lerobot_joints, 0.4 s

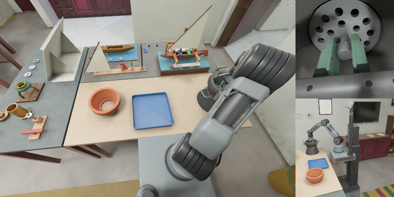R joints 43 35 92 0 54 37, 427 -347 165, 0 0 -100, 98 17 0, 22. Torso joints 483. Base. Head -5 57. Camera 10 151 739, 54 -4 -84, -8 -100 -1
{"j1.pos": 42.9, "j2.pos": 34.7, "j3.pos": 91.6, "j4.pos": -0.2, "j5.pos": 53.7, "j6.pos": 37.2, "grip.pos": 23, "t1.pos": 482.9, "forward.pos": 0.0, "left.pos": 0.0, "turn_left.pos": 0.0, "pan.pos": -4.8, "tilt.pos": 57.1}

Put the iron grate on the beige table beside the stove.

{"j1.pos": 42.9, "j2.pos": 32.6, "j3.pos": 91.0, "j4.pos": -0.2, "j5.pos": 56.2, "j6.pos": 37.2, "grip.pos": 0, "t1.pos": 483.1, "forward.pos": 0.1, "left.pos": 0.0, "turn_left.pos": 0.0, "pan.pos": -4.9, "tilt.pos": 57.1}
